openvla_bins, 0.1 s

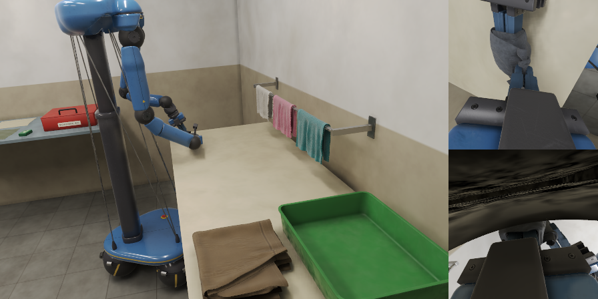R -184 -66 2021, -8 -13 99, -99 11 -7, 7. L -240 -101 2026, 47 80 36, -87 48 8, 7. Base. Camera 702, -7 -93 -36

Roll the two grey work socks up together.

128 129 128 128 128 128 4 129 132 129 128 129 126 16 128 128 128
